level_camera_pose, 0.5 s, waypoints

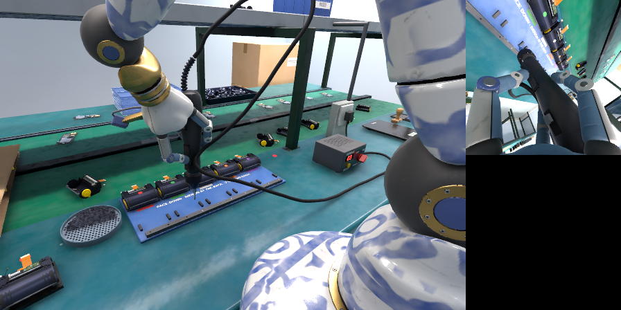R -81 215 483, 29 81 51, 35 -58 73, 38, tips 0 -35 146, 20 11 147, -21 11 147. Base. Camera 399, 1 44 90, 100 -3 0
R480554371529581551535442573038t500500500i500500500m500500500 B500500500

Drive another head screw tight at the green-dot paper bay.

R483555368530582549536442573023t500510498i485491493m516492493
